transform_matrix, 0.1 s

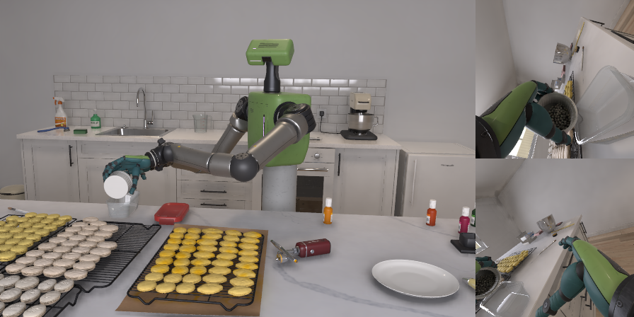R 645 -120 93, 53 77 -34, 85 -49 21, 96, tips 15 -29 113, 21 122 114, 4 123 115, -13 123 111, -29 119 91. L 712 119 117, 58 47 -67, -81 41 -42, 84, tips 15 8 124, 21 -90 125, 4 -91 126, -12 -88 122, -27 -84 109. Camera 937 1646 512, -40 -90 -20, -91 40 1
right matrix: 0.008 0.845 0.534 0.645 0.396 -0.493 0.775 -0.120 0.918 0.206 -0.339 0.093; gripper: 0.096; thumb: 0.015 -0.029 0.113; index: 0.021 0.122 0.114; middle: 0.004 0.123 0.115; ring: -0.013 0.123 0.111; little: -0.029 0.119 0.091
left matrix: -0.073 -0.811 0.581 0.712 -0.786 0.406 0.467 0.119 -0.614 -0.422 -0.667 0.117; gripper: 0.084; thumb: 0.015 0.008 0.124; index: 0.021 -0.090 0.125; middle: 0.004 -0.091 0.126; ring: -0.012 -0.088 0.122; little: -0.027 -0.084 0.109

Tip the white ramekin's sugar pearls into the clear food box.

right matrix: 0.007 0.845 0.534 0.645 0.396 -0.493 0.775 -0.120 0.918 0.206 -0.338 0.093; thumb: 0.015 -0.029 0.114; middle: 0.004 0.122 0.115
left matrix: -0.046 -0.793 0.607 0.710 -0.727 0.443 0.525 0.116 -0.686 -0.417 -0.597 0.117; gripper: 0.070; thumb: 0.014 -0.027 0.127; index: 0.020 -0.066 0.124; middle: 0.004 -0.074 0.123; ring: -0.012 -0.081 0.121; little: -0.028 -0.084 0.109
